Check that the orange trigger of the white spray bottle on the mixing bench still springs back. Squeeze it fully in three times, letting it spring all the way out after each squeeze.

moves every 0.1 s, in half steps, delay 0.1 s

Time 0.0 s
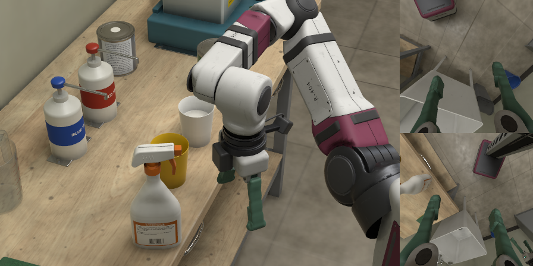C540 R515694441500600500538500408100e538638496 L491749295500600500538500408100e544713320

hold
R500494500 L500494500
R500482500e500482500 L500482500e500482500
R500466500e500464500 L500466500e500464500
R503454500e502456499 L502452499e500456500
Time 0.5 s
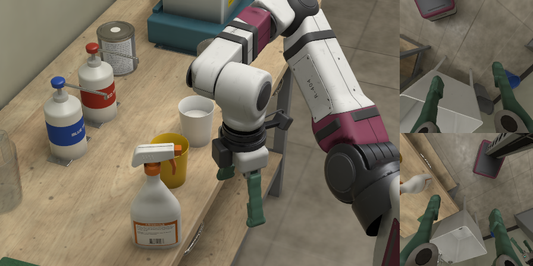C540 R515691441500600500538500408100e538636496 L490746295500600500538500408100e544711319

R503450500e504456499 L503448500e499456498
R500452500e502456499 L500452500e499456498
R500458500e502458499 L500458500e500458500
R500462500e500460500 L500462500e500460500
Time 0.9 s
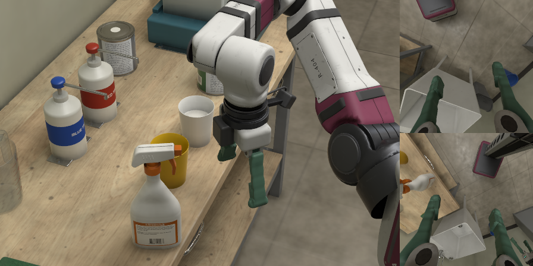C540 R515680441500600499538500408100e538626496 L491735295500600500538500408100e543701319

R500470500e497464502 L500470500e501464502
R500484500e496478501 L500486500e502476503
hold
hold
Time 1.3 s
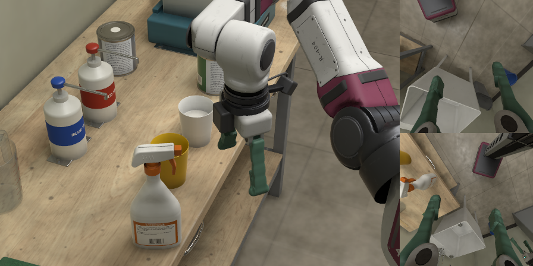C540 R515675441500600500538500408100e538619496 L491730295500600500538500408100e544694320

hold
hold
R505488497492504489500
R508476494484508474500
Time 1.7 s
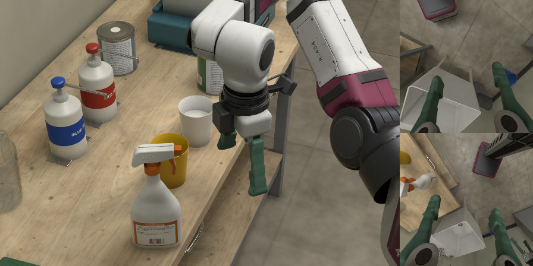C540 R515674440501600499538498407100e538619496 L491730295500600500538500408100e544694320

R508474494481508470500
R511476495482508468500
R513476493483508470500
R515476494482508471500
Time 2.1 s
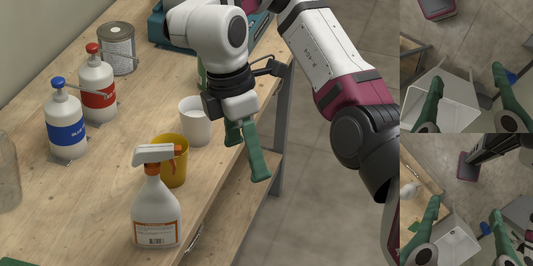C540 R517669439523596484529477407100e534626499 L490730296500600500538500408100e544694319

R517476493482508471500
R515476494482508468500
R513474493482508468500
R511472492482506468500
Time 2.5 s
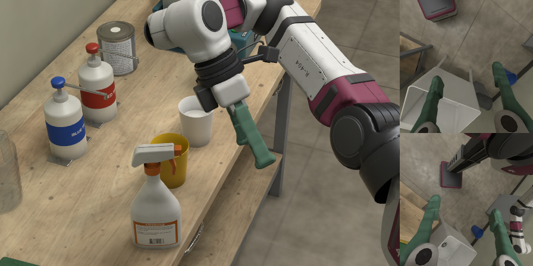C540 R521663437543585469516459410100e528638501 L491730295500600500538500408100e544694319

R511472492483506470500e465568493
R512470489483506470500e446592482
R505470487484504467500e454578477
R503468488487502465500e460568472
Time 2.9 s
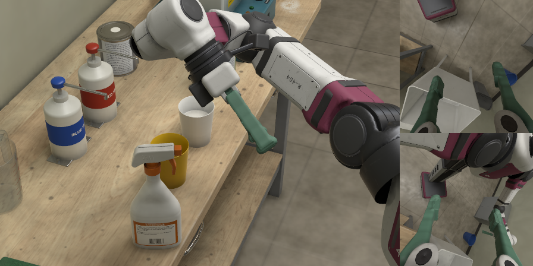C540 R523656435559568456500445416100e522651499 L491730295500600500538500408100e544694319

R506466488488500467500e461562466
R508466487490498465500
R507466490493496466500
R506468491494492467500
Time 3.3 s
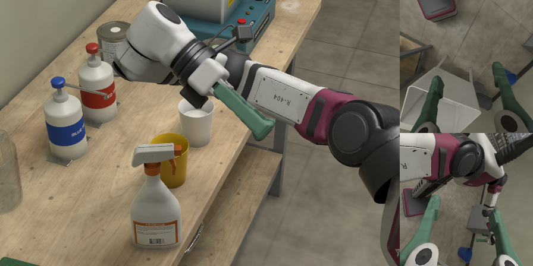C540 R524649433575546452485441421100e513665492 L491730295500600500538500408100e544694320

R505470494496486466500
R507472495498484467500
R506476498502480469500
R508480501505476472500
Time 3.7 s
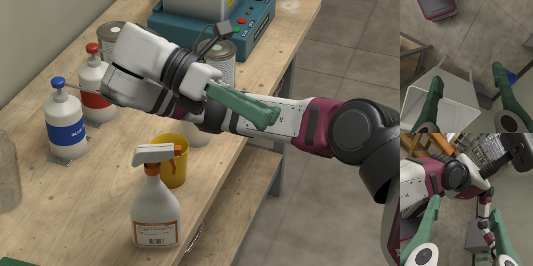C540 R525642432588525460479444420100e505675480 L491730295500600500538500408100e544694320

R508484504504474475500
R509488506505474477500
R509492509506472481500
R505496511507470483500
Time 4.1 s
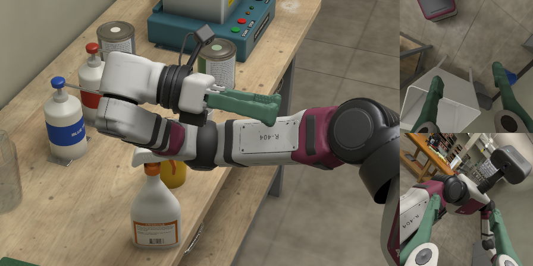C540 R526639433598508479486451414100e500684466 L491730295500600500538500408100e544694320

R504500512507470483500
R502502513507468485500
R500504514506468488500
R499508516506468488500
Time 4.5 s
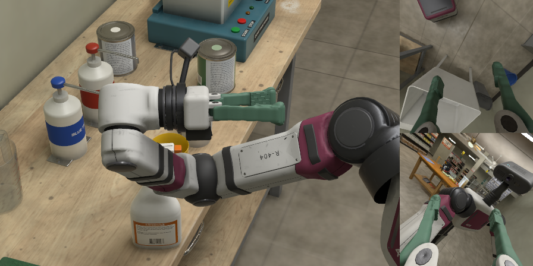C540 R527639436600497504502457410100e500691453 L491730295500600500538500408100e544694320

R497512517507466490500
R496514518507466493500
R493516517507466493500
R490518517505466494500
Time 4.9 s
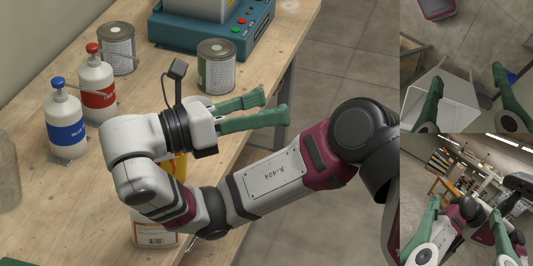C540 R526642440595489529523461411100e503698440 L491730295500600500538500408100e544694320

R486522518507466495500
R484524519506464498500
R481528518506464498500
R480532520504464499500
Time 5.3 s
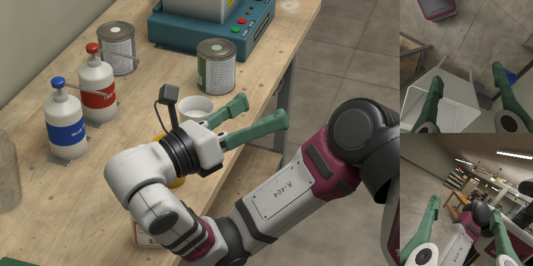C540 R523647444583484553545464418100e509705429 L491730295500600500538500408100e544694320

R475536520503464500500
R472538520502464503500
R471544518503466505500
R470548519502466506500
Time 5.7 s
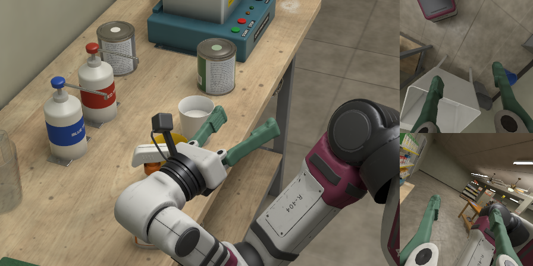C540 R517655448566482573566467432100e518711421 L491730295500600500538500408100e544694320

R467552523497464507500
R466556522497464510500
R465562523495466511500
R461566525495466511500
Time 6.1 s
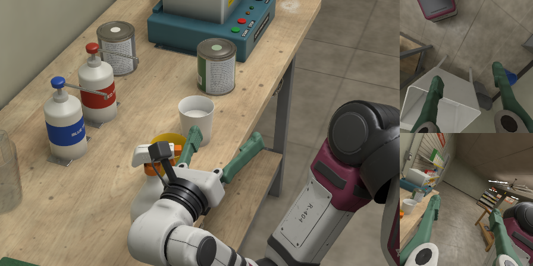C540 R509668452545486588584472453100e527716417 L491730295500600500538500408100e544694319

R457570526495466513500
R455574527496466515500
R455580530494468516500
R453584531493468515500
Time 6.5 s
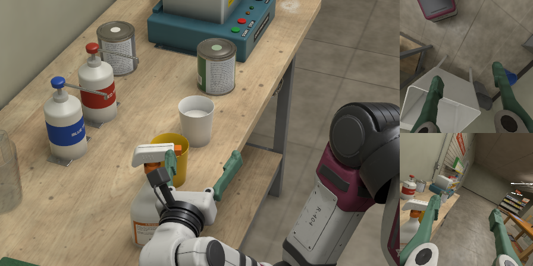C540 R499684458522492597595480477100e536721420 L491730295500600500538500408100e544694319

R453586534495470513500
R456588534495472513500
R458588537494472512500
R461588538494472512500
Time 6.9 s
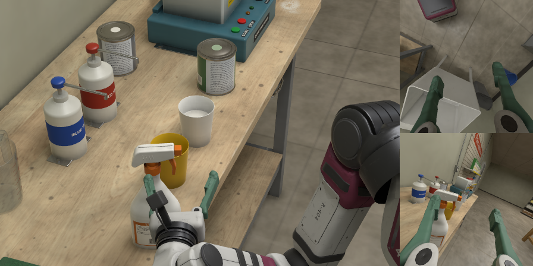C540 R489704466501496600599490499100e543726431 L491730295500600500538500408100e544694319

R464588538492472513500
R468582538494474512500
R480550524496484508500
R493516507
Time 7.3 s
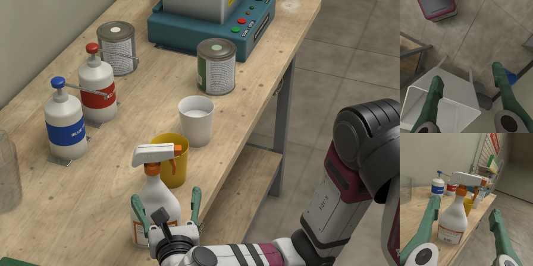C540 R482722474483499599599499517100e548728444 L491730295500600500538500408100e544694319

hold
R500498500499498498500
R500498500
hold
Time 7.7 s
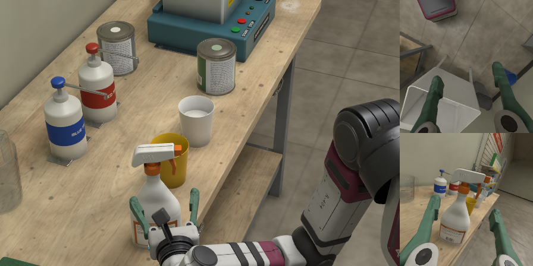C540 R482723474481500598598500519100e549728446 L491730295500600500538500408100e544694319

R499500506500500500488
R497498530501498502500
R494496556501496502500
R491496566
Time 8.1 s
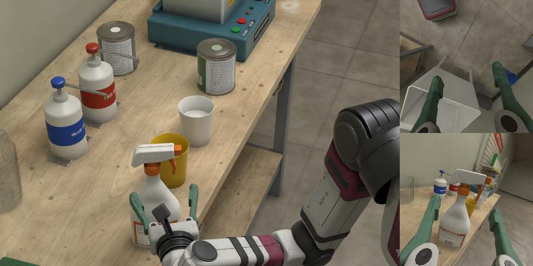C540 R481723478480500598598500520096e549727449 L491730295500600500538500408100e544694319

R490498561
R492498550
R491498539
R494500529
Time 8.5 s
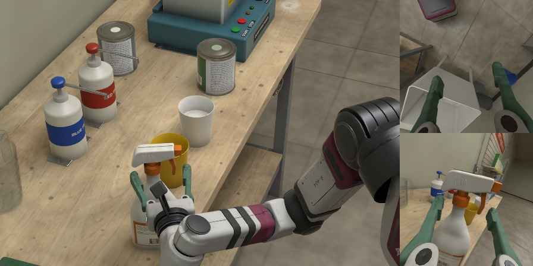C540 R479722491479500598598500521088e546723464 L491730296500600500538500408100e544694319

R496500522
R498498514
hold
hold
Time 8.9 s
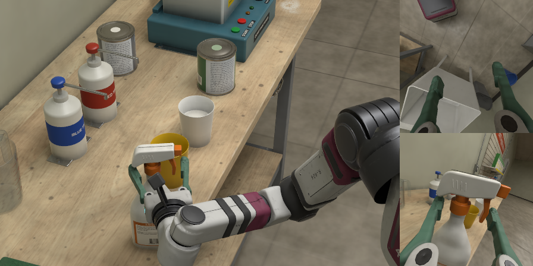C540 R478722495479500598598500521088e545720470 L491730295500600500538500408100e544694319

R500500497
R500500497500500500460
R500500500500500500460
R500500500500500500460
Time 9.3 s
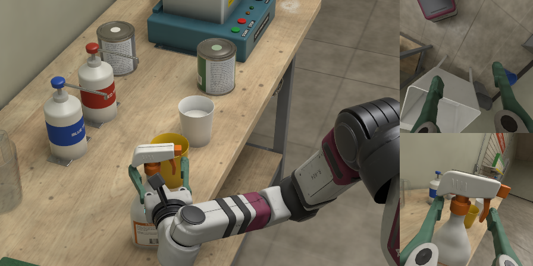C540 R478722495479500598598500521088e545720470 L491730295500600500538500408100e544694319

hold
hold
R500500500500500500460
R500500500500500500467
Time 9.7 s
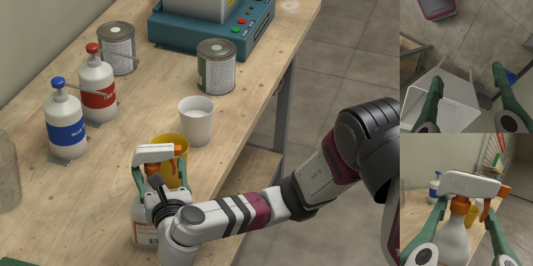C540 R478722495479500598598500521071e545720470 L491730295500600500538500408100e544694319

hold
hold
hold
R503498500500500497500
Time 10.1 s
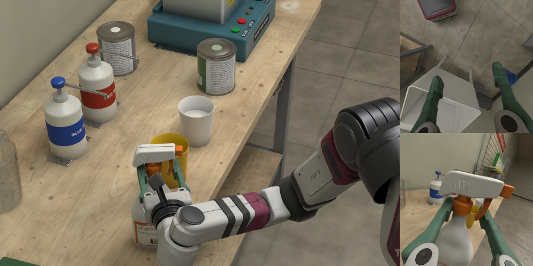C540 R477722495479500598598501521047e545720470 L490730295500600500538500408100e544694319

R504498499500500497492
R504498499500500497533
hold
hold
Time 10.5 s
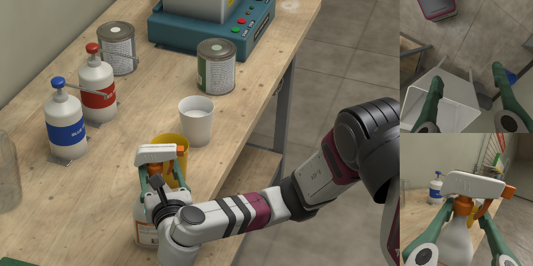C540 R478722495479500598598501521046e545720470 L491730295500600500538500408100e544694319

hold
hold
hold
hold
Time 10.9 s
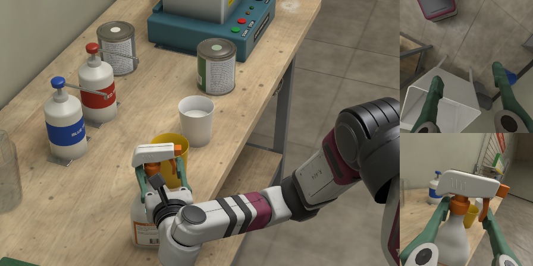C540 R478722495479500598598500521066e545720470 L491730295500600500538500408100e544694320

hold
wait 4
R500500500500500500462
hold
hold
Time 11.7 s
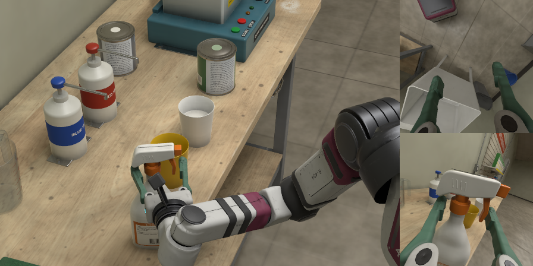C540 R478722495479500598598500521080e545720470 L491730295500600500538500408100e544694320

hold
R500498500
hold
hold
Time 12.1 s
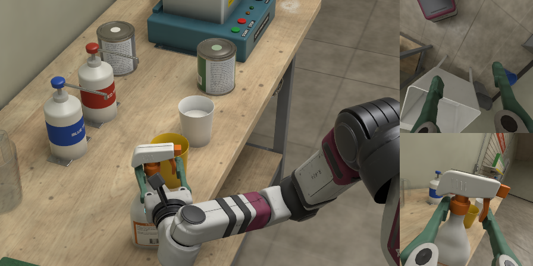C540 R478722495479500598598500521061e545720470 L491730295500600500538500408100e544694319

hold
hold
hold
hold
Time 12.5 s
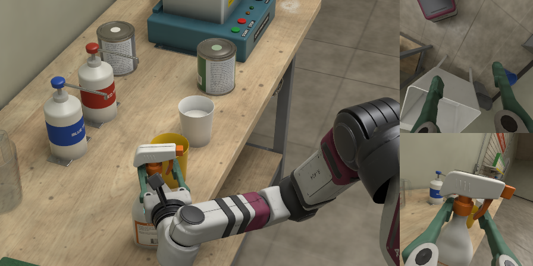C540 R478722495479500598598501521047e545720470 L490730295500600500538500408100e544694319

R503498500502500499492
R502498499502500499533
hold
hold
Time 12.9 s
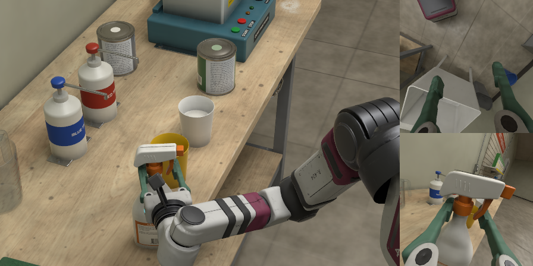C540 R478722495479500598598501521047e545720470 L490730295500600500538500408100e544694319

hold
hold
R500500500
hold
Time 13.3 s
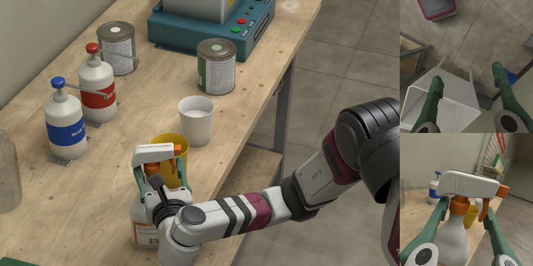C540 R478722495479499598598500521073e545720470 L491730295500600500538500408100e544694320

hold
hold
hold
R500500500500500500462
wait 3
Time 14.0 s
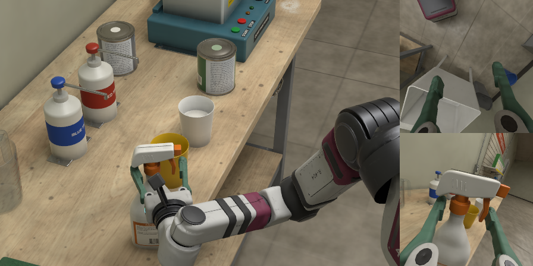C540 R478722495479499598598500521080e545720470 L491730295500600500538500408100e544694319

hold
hold
hold
hold
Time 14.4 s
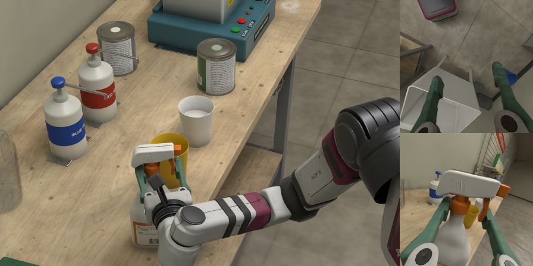C540 R478722495479500598598500521058e545720470 L491730295500600500538500408100e544694319

hold
R504498499499500498492
hold
R502498499
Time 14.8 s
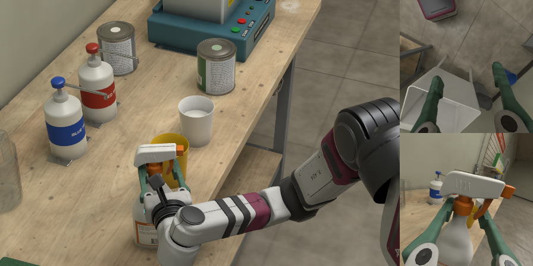C540 R478722495479500598598501521047e545720470 L491730295500600500538500408100e544694319

hold
hold
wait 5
R502496499
hold
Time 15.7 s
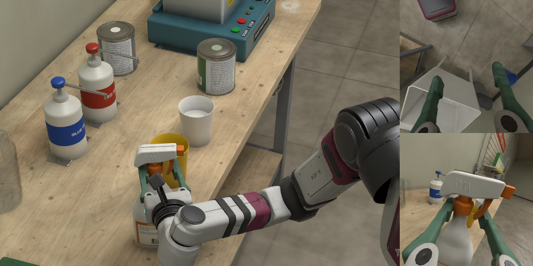C540 R478722495479500598598501521047e545720470 L490730296500600500538500408100e544694320

hold
R502496499502500499540
R502496499502500499540
R502498499500500500540
R502498499500500500540
